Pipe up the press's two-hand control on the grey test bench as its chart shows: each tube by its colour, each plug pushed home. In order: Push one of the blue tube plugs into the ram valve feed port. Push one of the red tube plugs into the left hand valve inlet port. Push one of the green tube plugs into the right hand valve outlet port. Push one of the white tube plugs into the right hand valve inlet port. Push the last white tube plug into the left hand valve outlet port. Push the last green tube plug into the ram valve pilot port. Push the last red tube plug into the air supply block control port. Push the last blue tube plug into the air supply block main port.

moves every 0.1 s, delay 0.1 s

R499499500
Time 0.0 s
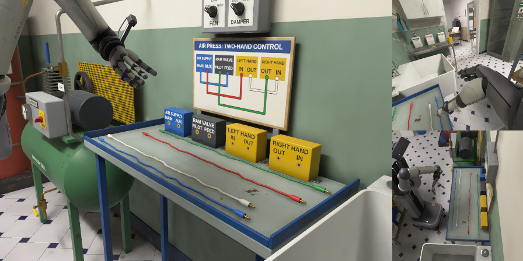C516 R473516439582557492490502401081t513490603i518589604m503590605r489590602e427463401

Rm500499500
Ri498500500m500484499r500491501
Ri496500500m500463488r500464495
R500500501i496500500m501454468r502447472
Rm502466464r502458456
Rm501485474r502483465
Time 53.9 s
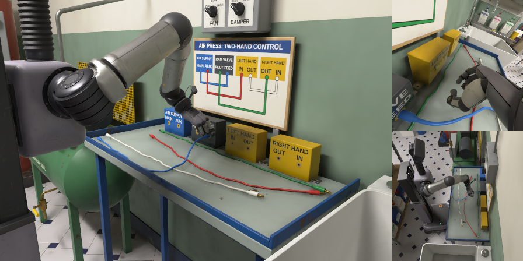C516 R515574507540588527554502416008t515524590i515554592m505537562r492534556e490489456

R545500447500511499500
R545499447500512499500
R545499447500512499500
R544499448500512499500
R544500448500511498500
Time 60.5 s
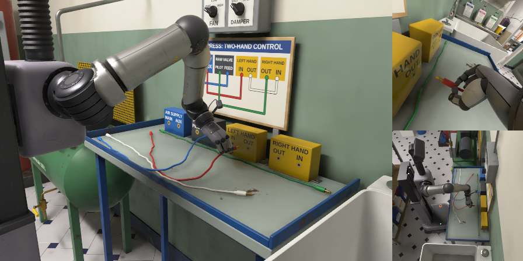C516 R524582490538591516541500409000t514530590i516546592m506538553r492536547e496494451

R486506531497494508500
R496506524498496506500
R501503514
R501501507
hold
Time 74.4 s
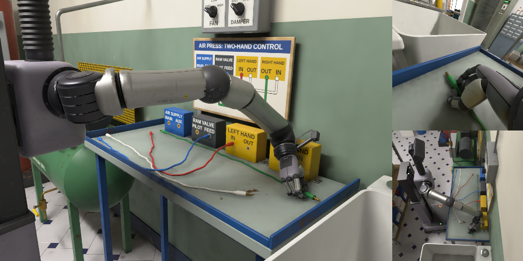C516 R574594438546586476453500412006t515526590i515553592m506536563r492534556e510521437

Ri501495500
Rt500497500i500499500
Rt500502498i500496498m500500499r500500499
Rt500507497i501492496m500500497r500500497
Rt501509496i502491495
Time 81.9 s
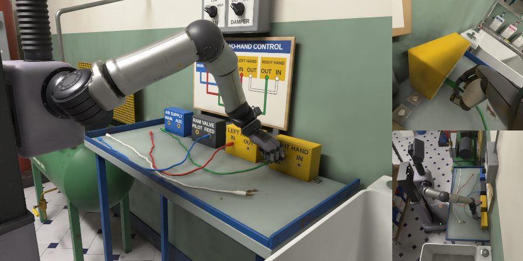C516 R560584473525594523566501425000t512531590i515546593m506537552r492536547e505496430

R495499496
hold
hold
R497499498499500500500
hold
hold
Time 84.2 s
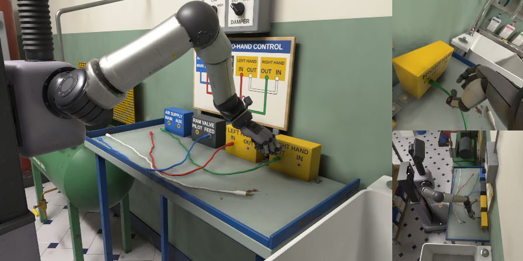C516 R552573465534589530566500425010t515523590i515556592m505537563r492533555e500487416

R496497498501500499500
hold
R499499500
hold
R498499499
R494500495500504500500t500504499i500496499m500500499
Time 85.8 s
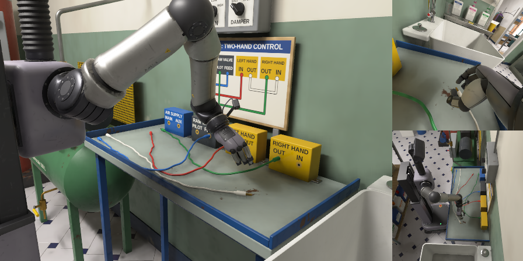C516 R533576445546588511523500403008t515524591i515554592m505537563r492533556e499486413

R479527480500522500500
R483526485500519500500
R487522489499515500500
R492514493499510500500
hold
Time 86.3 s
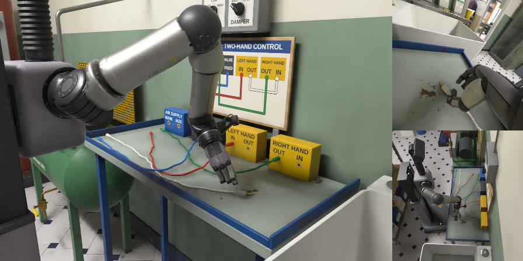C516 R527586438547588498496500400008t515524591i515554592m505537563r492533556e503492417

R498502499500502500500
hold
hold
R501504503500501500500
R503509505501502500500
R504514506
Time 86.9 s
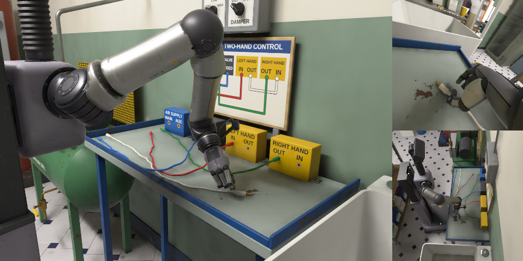C516 R526588438547588496493500400008t515524591i515554592m505537563r492533556e504493418

R503517504
R501516502500501500500
R500514501
R500509501
hold
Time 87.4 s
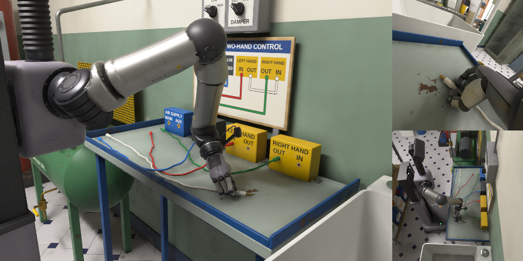C516 R527594439547588496491500400008t515524591i515554592m505537563r492533556e506497422

hold
R499501500t500504500i500496500
Rt500505500i500495500
hold
Ri501495500
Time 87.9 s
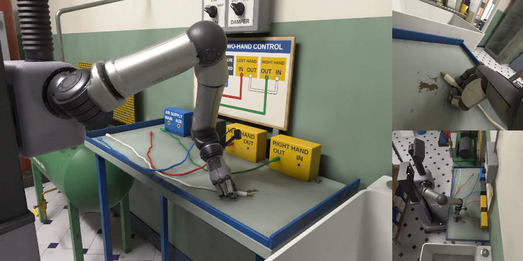C516 R527594439547588496491500400003t515528590i515550592m505537563r492533556e506497422

Ri501495500
Rt499502500i500495500
Rt499503500i499501500
Rt500504500
Rt500504500i500501500
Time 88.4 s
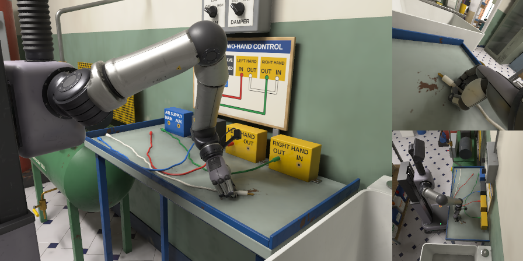C516 R527594439547588496491501400000t515531591i515548592m505537563r492533556e506497422

Rt500504500
Rt500499500
Rt500503498i501496498m500500499r500500499
Rt500507496i501492496m500500497r500500497
Rt501510495i502491495
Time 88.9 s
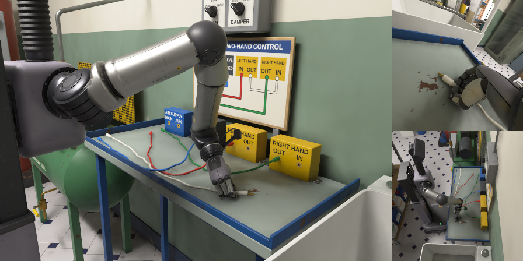C516 R527595439547588496491501400000t515532590i516547591m505537562r492534555e506498422

Rm500500497r500500497
Rm500500497
Rr500500498
Rt500508496i499492496m500500497r500500498
Rt500509495i499491495r500500498
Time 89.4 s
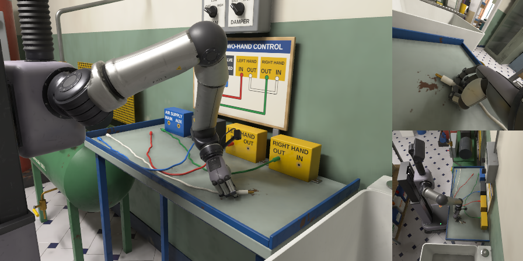C516 R527595439547588496491501400000t516532590i517547591m505537557r492534551e506498422

Rm500500498r500500498
Rm500500498r500501498
R499499500m500500498
R500492500m500500498r500501499
R501484500500498500500m500501498r500501499
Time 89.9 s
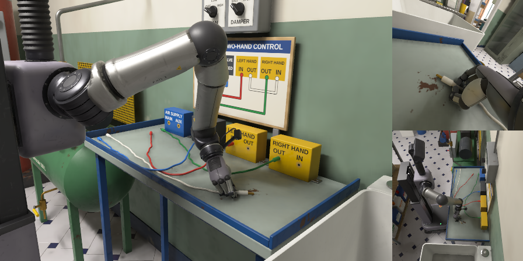C516 R528594439547588496491500400000t515532590i516547591m505537554r492535548e506497422

R506476501500494500500t500506497i501494497
R511472502500489500500t500503498i501496498r500501499
R517474504500484500500
R522477505499481500500m500500501
R526483508499479501500
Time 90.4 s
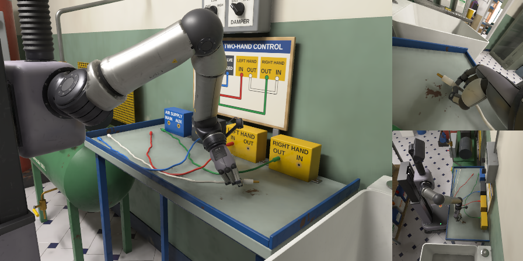C516 R532585440547588503506501400000t515531590i516547591m505538553r492536547e503491416

R528487511499477502500
R529492514499477502500
R530495515499477502500
R531497516499477503500
R531498517498477503500t500505498
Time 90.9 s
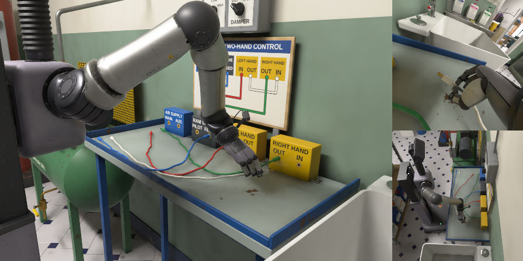C516 R544582445541590516536500407000t515531590i516547591m505538553r492536547e501489413

R531499516498477503500
R531500516498477503500t501506498i501495498e503506495
R530501514497477504500t501507497i501494497m500500499e504507494
R529502511496478504500t501508496i501493496
R525503506495481505500t501509495i501492495
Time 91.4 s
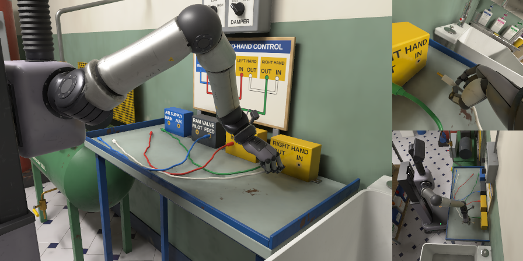C516 R557583452528593523565500424000t515532590i516547591m505538553r492536547e502491411

R522505502495485505500i501491495
R518506502496489505500t501506497i501494497
R516505505497493503500t501504498i501496498
hold
R505501504m500500501
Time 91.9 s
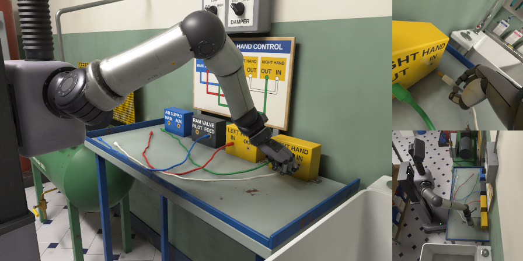C516 R563585453520595522574500432000t515532590i516547591m505538553r492536547e504494413

hold
hold
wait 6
R500499500502499499500
R501498500504498497500
R502498500506498495500
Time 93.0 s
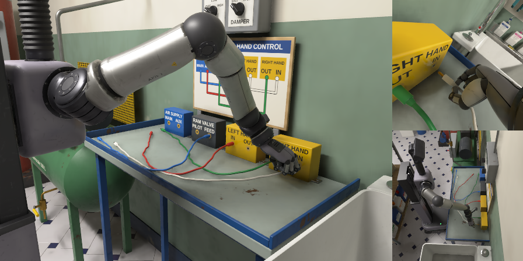C516 R564585454521595524575500433000t515531590i516547591m505538553r492536547e504494413

R501498501507498493500
R501499501507498493500
R501499501507498494500t500505498
hold
hold
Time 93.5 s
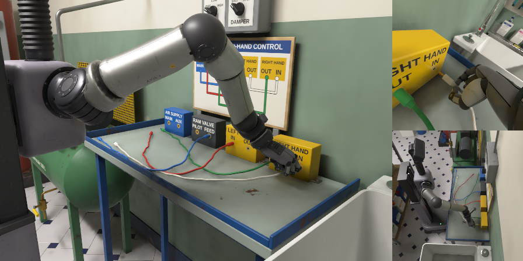C516 R565585454528590533576500435000t515531590i516547591m505538553r492536547e504495409

R499499501501499499500
hold
hold
R499499500
hold
hold
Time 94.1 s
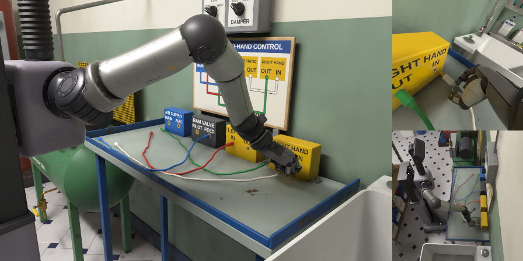C516 R565585454528590534577500436000t515531591i516547591m505538553r492536547e504496408

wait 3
R500500503
R501501505
R503501506
R503501506
R504500505
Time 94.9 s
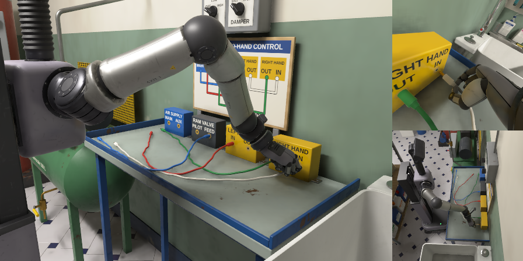C516 R566585456528590534577500436000t515531591i516547591m505538553r492536547e505496410

R505499505
R505499505
R505498505
hold
hold
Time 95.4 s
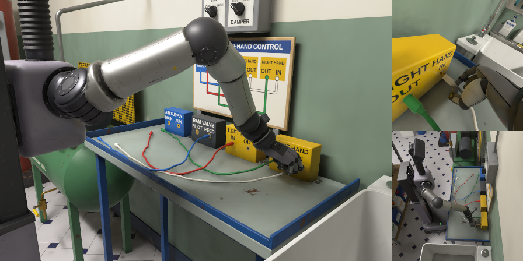C516 R568585457528590534577500436000t515531591i516547591m505538553r492536547e505497412

Rt501506497i501495498
Rt501507497i501494497
R501499501t501508496i501493496m500500499
Ri501492496
Rt501511494i502490494
R503499504t502513493i503489493
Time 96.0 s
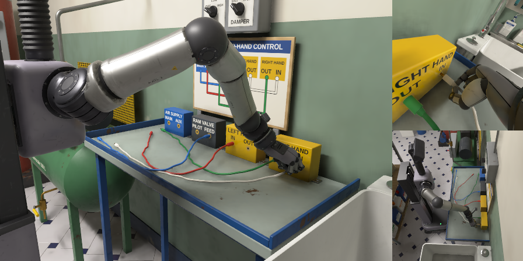C516 R568585457528590534577500436000t515531590i516547591m505538553r492536547e505497412

R507498507
R509498510
R510498511
R510498511
R511498513
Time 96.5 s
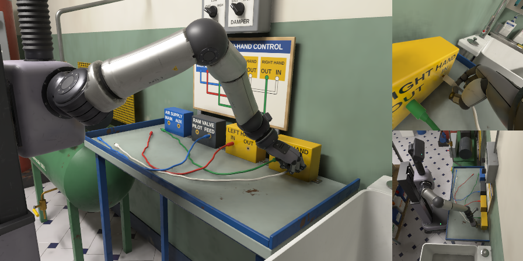C516 R570585458528590533576500435000t515532590i515547591m505538552r492536547e506497414

R509498513
R506498511
hold
hold
R501498504
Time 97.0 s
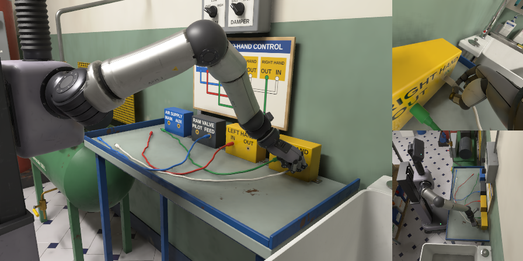C516 R571585460528590533576500435000t514532590i515547591m505538552r492536547e506498416

R497499498
R495499496
R495499496
hold
hold
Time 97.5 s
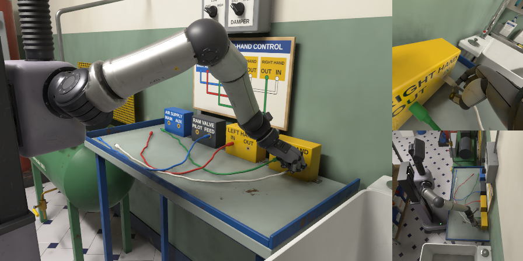C516 R570585459528590534577500436000t514532590i515547591m505538552r492536547e505497414

hold
hold
Rt502510494i502490494m500500501
Rt502503497i501497497m500499504r500499503
Rt501494500i499505500m500500506r500500506
Rt500491501i498508500m500499508r500498508
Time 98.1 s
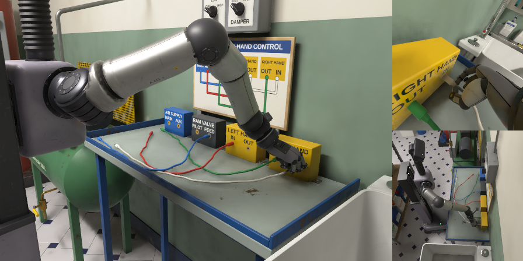C516 R570585459528590534577500436000t515531590i516548591m505537556r492535550e505497413

Rt499491501i498508501
Rt499495501
Rt500499500i500501500
Rm500500501
R498495499
R495488497
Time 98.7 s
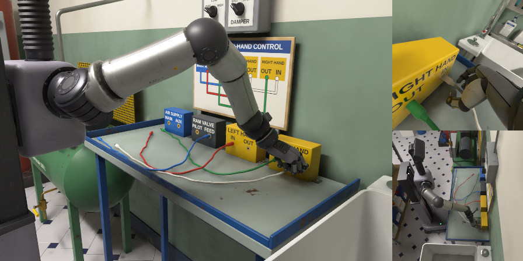C516 R570585458528590534577500436010t515523591i515556591m505536562r492534556e505497413

R491480493501502500500
R485474488501504499500
R481472484502505498500
R479474483502506498500
R482480485
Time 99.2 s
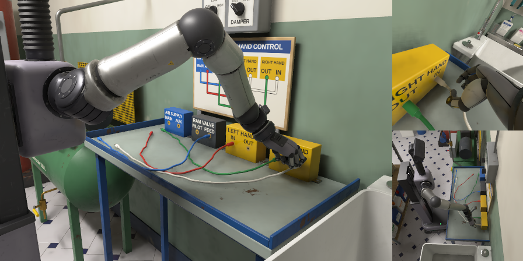C516 R565577454530589534574500433010t515523591i515556591m505536563r492534556e501491406

R488488491501504499500
hold
hold
hold
hold
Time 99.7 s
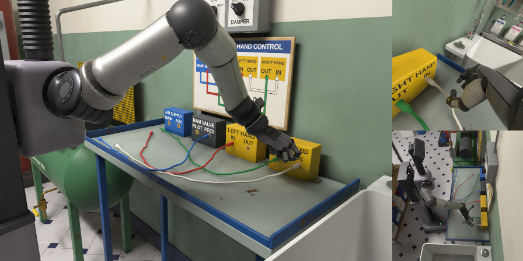C516 R562573451533588534571500430010t515523591i515556591m505536563r492534556e499489403

R496499510499498500500t500502499i500498499
R492500521499495500500t500506498i500494498m500500498r500500498
R484501534500492500500t500502499i500498499m500500499r500500499
R475502542500490500500t501506498i501495498m500500498r500501498e504500518
R463501545500489500500t500498501i500502501m500500501r500500501
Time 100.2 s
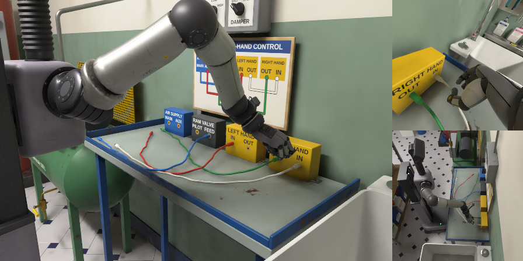C516 R557573462530588536577500436002t515529589i515551590m505536561r492534554e500488407

R453501544500487500500
R445500540500487500500i499503502
R441500538500486500500t500498501
R439499536500486500500
R438500535500486501500
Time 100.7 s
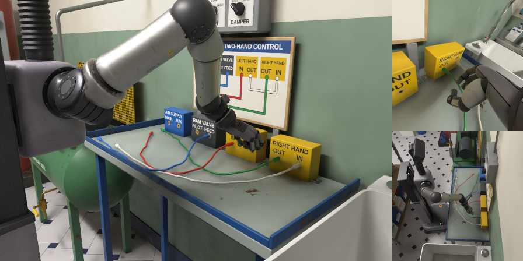C516 R538574476524588540586500449007t515525590i515554592m505536562r492534555e499485416

R438500534500487501500
R438499534500487500500e495495529
R438499534500487500500
R437500535500486500500
R437500535500486500500
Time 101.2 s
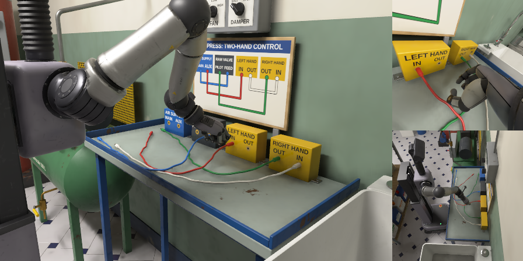C516 R513574490517588544594499465008t515525591i515554592m505536562r492534555e496483428

R437500535500486501500
R438500535500486501500
R438500534500487501500
R437500534500487500500
R437499534500487500500
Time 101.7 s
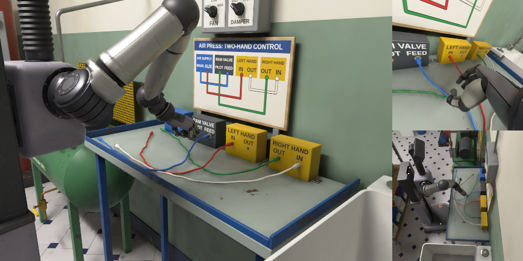C516 R489574503508589546599500483008t515525591i515554592m505536562r492534555e490481446

R437500535500486500500
R438500535500486501500
R438500535500486501500
R438500534500486501500
R437502533500486500500
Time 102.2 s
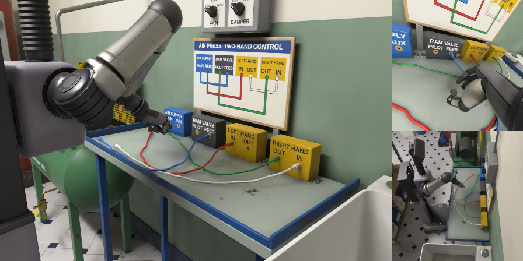C516 R462574519499589546600500503008t515525591i515554592m505536562r492534555e478483461

R436505531500486500500
R436511526500486500500
R437518520501486500500
R441524512501486500500
R447528506501488501500e477530529
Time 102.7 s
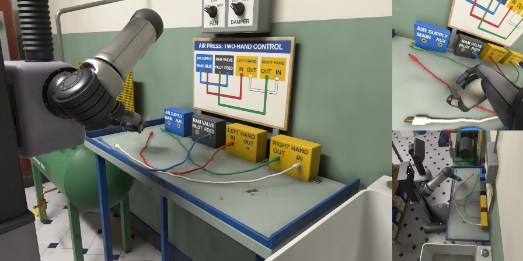C516 R437580527491589545598499522008t515525591i515554592m505536562r492534555e465488475

R457527501500490501500e488534524
R467523499500492501500e497534519
R479515499e500525512
R489508499500497500500
hold
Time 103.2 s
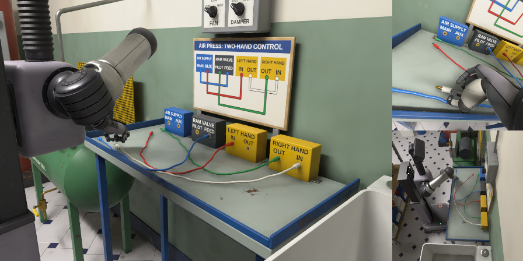C516 R427587527486589544595500530008t515525591i515554592m505536562r492534555e462499482

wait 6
R500500499
hold
hold
hold
R502500500500499502500
R504501501499497504500
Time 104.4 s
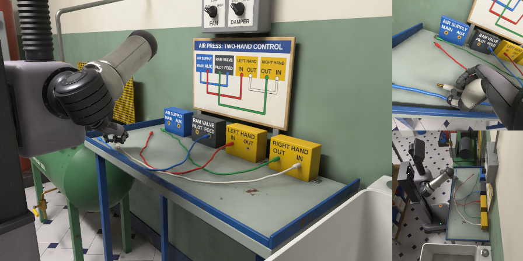C516 R426587527486589544595500531008t515525591i515554592m505536562r492534555e462500482

R506502501498496507500
R508503501498495508500
R507508501498496508500
R506513501498496507500
R503516500
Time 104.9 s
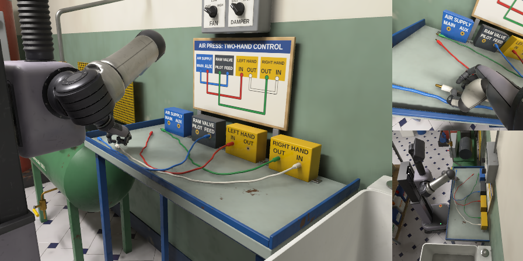C516 R429590527475588541593510536008t515525591i515554592m505536562r492534555e469500480

R503515500499499502500
R504511503501502499500
R507506505502505496500t500499500i500501500
R510503507502507494500
R511501508502507492500t500499500i500501500
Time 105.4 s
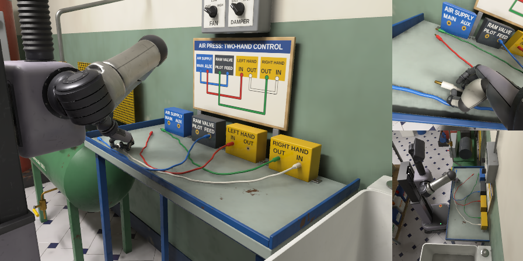C516 R431594529477588542594509533009t515524591i515555592m505536562r492534555e468503481

R511500508502507492500e494506505
R510499507502506493500e497508504
hold
hold
R501500500
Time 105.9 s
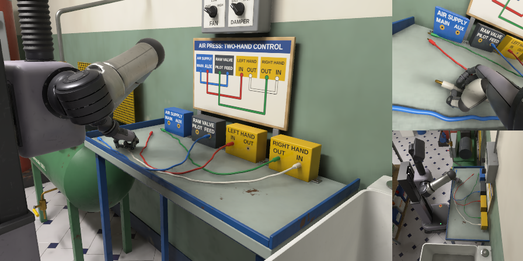C516 R435594531487588545596500526009t515524591i515555592m505536562r492534555e467505482

hold
hold
R498502500t500501500i500499500e502505501
R496503499t500504500i501496500e502509502
R496503499t500505500i501495500e502509502
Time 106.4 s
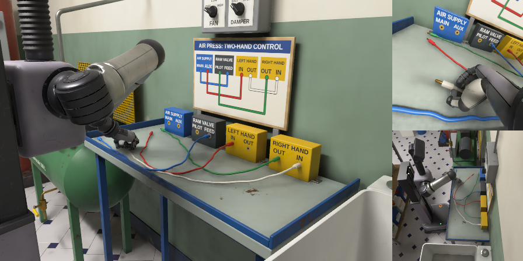C516 R435594531488588545596500526008t515525591i515554592m505536562r492534555e467507483

Ri501495500
R499502500i500495500
Ri500495500
Rt499501500i500495500
Rt499500499i500498499
